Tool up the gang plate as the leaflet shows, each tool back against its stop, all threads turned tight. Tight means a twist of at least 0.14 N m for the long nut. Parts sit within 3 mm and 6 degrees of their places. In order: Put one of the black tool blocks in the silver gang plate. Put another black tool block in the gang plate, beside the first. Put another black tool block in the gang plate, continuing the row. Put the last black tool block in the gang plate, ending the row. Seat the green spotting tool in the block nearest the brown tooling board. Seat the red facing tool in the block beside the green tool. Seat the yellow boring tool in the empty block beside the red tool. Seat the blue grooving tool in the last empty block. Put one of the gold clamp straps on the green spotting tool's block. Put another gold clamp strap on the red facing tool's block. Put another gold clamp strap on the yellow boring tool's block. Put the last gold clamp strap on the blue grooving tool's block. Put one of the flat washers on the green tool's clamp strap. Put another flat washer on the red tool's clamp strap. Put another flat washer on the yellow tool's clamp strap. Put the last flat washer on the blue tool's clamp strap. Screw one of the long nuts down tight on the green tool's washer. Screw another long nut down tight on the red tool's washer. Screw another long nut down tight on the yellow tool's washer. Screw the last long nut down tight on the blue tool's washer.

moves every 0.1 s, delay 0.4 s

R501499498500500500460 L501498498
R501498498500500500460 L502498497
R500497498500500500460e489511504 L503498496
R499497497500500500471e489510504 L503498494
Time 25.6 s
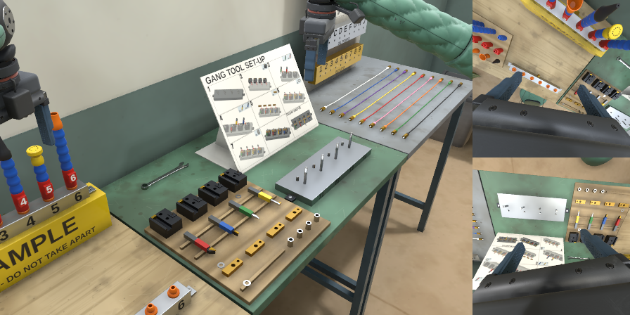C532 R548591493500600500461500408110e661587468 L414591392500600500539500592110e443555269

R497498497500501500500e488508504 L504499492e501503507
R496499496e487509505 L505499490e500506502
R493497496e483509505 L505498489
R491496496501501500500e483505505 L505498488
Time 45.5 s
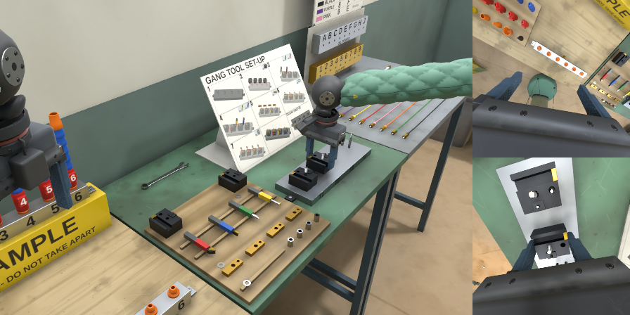C532 R559663502501600501424500565060e676580460 L436591349500600500539500592110e437554223

hold
R501498499500500500500
R501498499
hold
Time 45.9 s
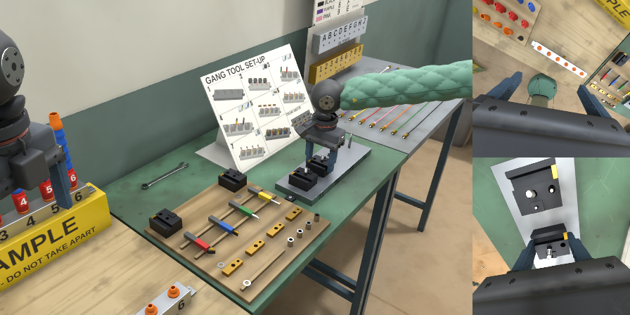C532 R559666502501600501424500565060e676580460 L436591349500600500539500592110e437554223

R500499499500500500510
R500499499500500500508
hold
R501499499
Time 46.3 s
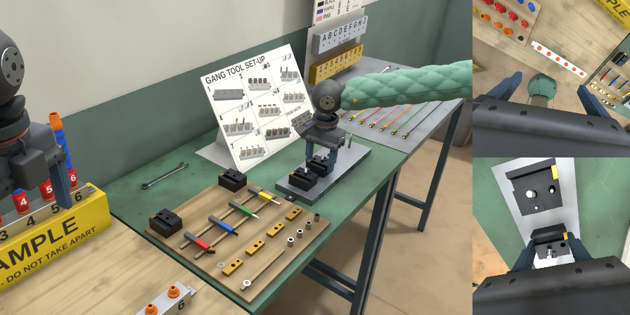C532 R559666502500600501424500565060e676580460 L436591349500600500539500592110e437554223

hold
hold
hold
R500493498
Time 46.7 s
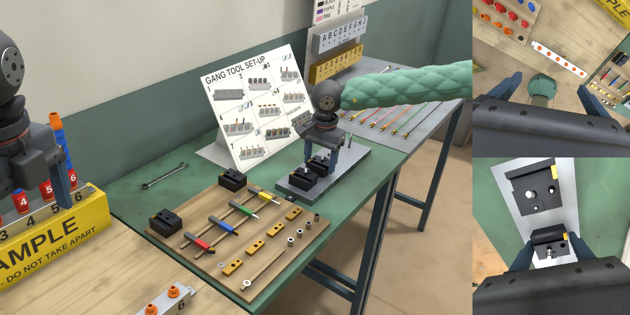C532 R559666502500600500424500565068e676580461 L436591349500600500539500592110e437554224

R500486499
R501474499
R501466498
R497469497
R492480494500500500504
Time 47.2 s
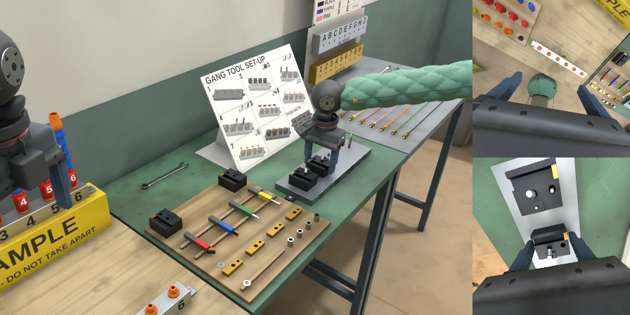C532 R559666502500600500424500565068e676580460 L436591349500600500539500592110e437554223

R479491487
R467497479
R455499472
R449498468
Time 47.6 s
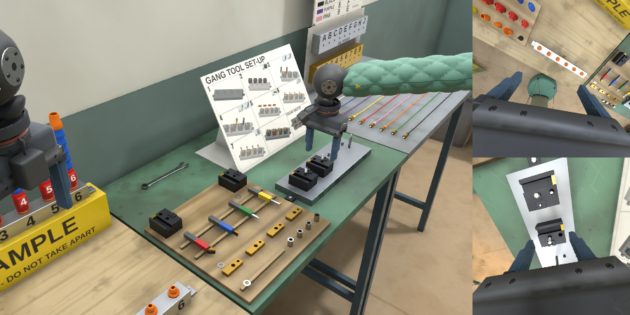C532 R559654501500600501424500565068e678578460 L436591349500600500539500592110e437554223

R446498467
R446498466
R446498466e444535515
R447498467e442532512
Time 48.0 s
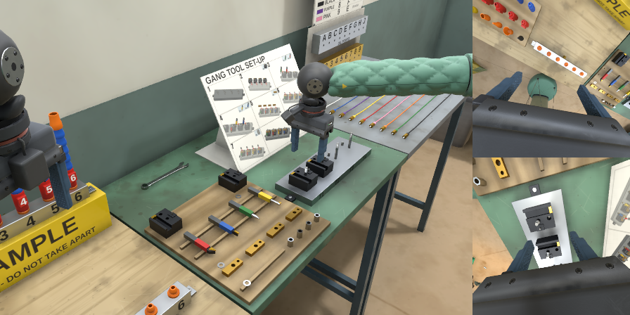C532 R546652494500600500424500565072e669585464 L436591349500600500539500592110e437554224

R447498467e439528510
R446498467
R446497467
R446498466
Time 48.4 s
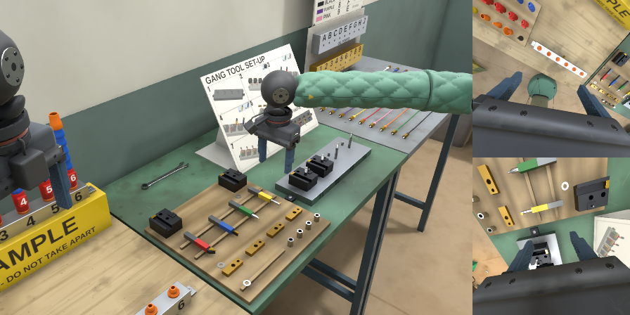C532 R523652480500600500424500565072e649599471 L436591349500600500539500592110e437554224

R447498467
R447498467
R446499467
R447501467
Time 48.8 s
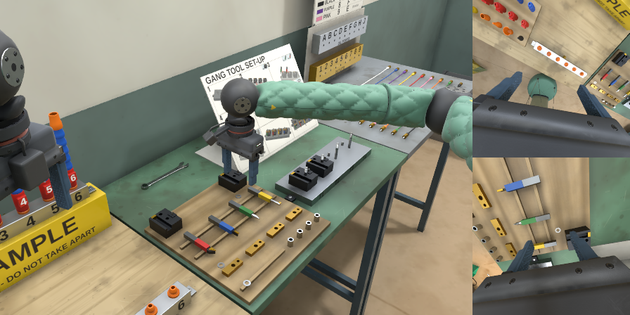C532 R499652467501600500424500565072e625609474 L436591349500600500539500592110e437554224

R453506471
R460511474
R474511483
R487508490500500501500
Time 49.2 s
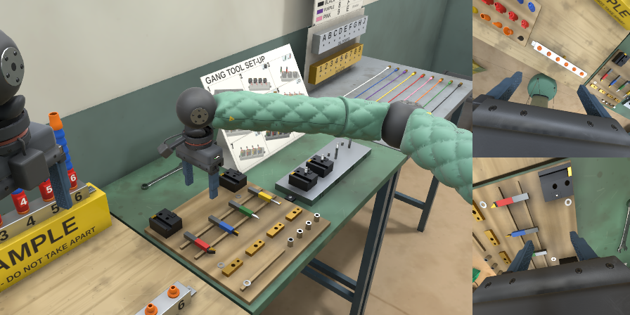C532 R476652453501600500424500565072e599617472 L436591349500600500539500592110e437554224

R497503497
R500500498
hold
hold
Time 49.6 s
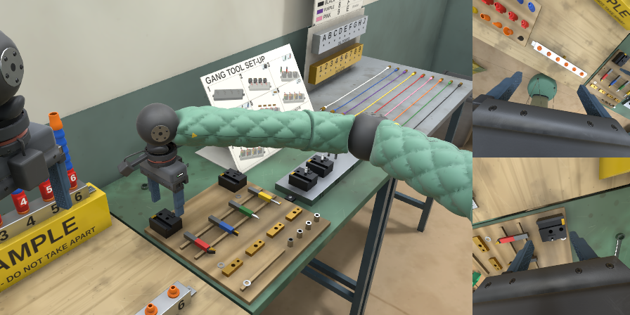C532 R459657443501600500424500565072e581622468 L436591349500600500539500592110e437554224

R500502499
R501507499
R501512499
R501514499
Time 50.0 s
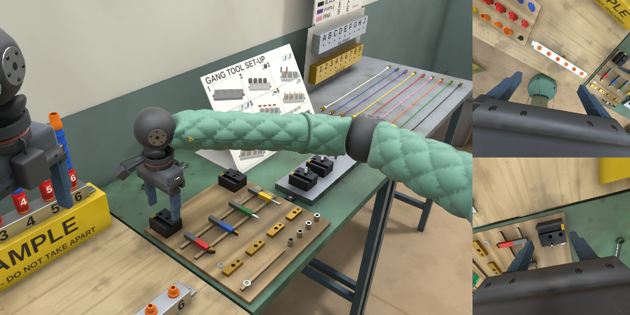C532 R458658443500600500424500565072e580622468 L436591349500600500539500592110e437554224

R501515499
R501513499
R501509499
R500505498
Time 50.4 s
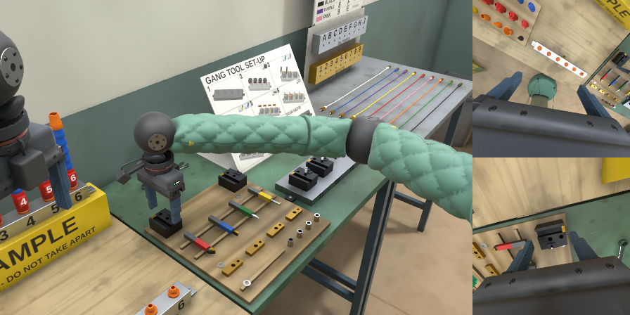C532 R458661443500600500424500565072e581624467 L436591349500600500539500592110e437554224

hold
hold
R501498499500500500479
hold
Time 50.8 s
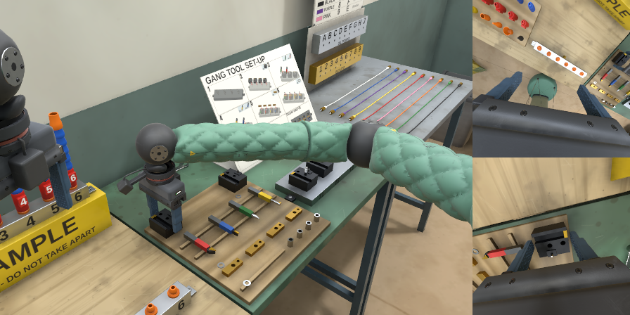C532 R458668443500600500424500565072e582626467 L436591349500600500539500592110e437554224

hold
hold
hold
hold
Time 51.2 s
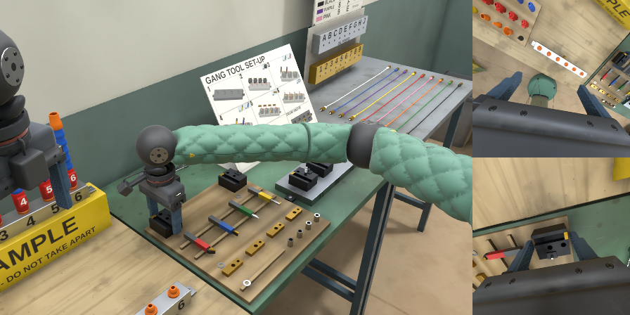C532 R458669443500600500424500565072e581626467 L436591349500600500539500592110e437554224

R500493499
R501487499
R503472500
R508459503
R519453510
R530460518
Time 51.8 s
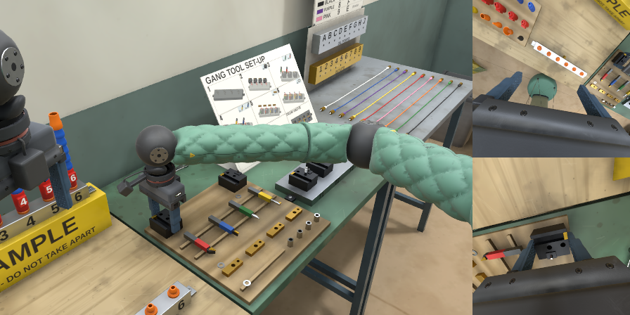C532 R458668443500600500424500565060e581626467 L436591349500600500539500592110e437554224

R541476526
R549488532
R551496532
R551496532
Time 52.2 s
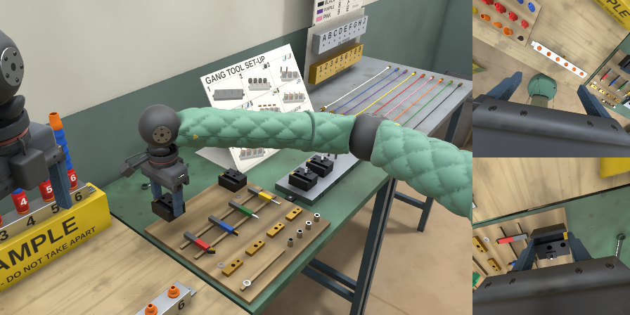C532 R462655445500600500424500565060e584621469 L436591349500600500539500592110e437554224

R551496532
R551496531
R551496532
R551496532
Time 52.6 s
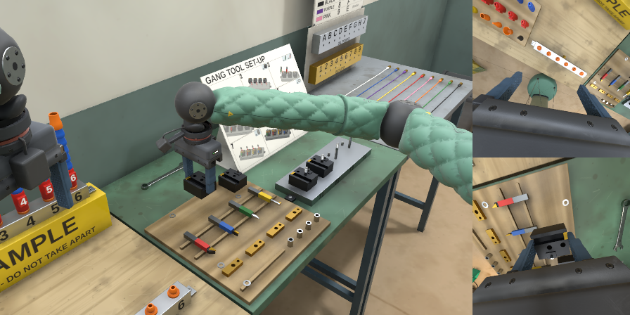C532 R481649458500600500424500565060e605615473 L436591350500600500539500592110e437554224

R552496533
R551496532
R550496531
R552496532
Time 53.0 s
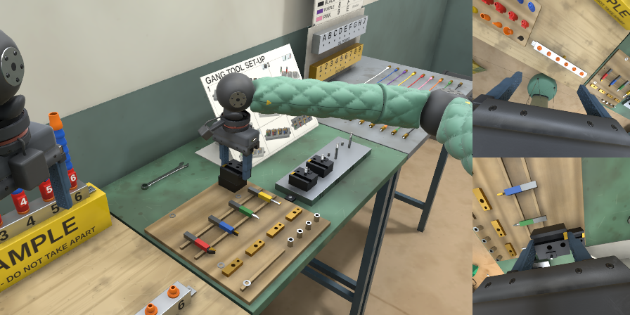C532 R502649471500600500424500565060e628608474 L436591349500600500539500592110e437554223

R552496533
R552496532
R551496531
R551496531
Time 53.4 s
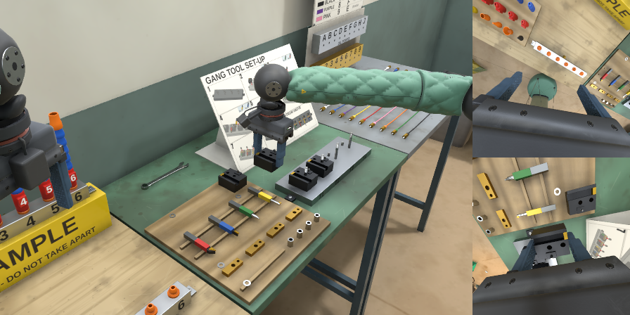C532 R524649486500600500424500565060e650598471 L436591349500600500539500592110e437554223

R551495532
R550496532e523488488
R544496527e516492491
R537496523
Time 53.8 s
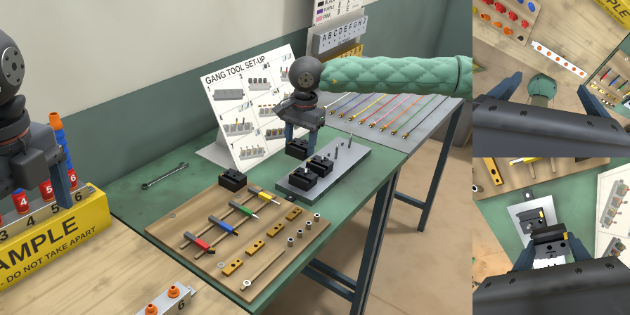C532 R546650500500600500424500565060e668586465 L436591349500600500539500592110e437555223

R525497514
R513497507
hold
hold
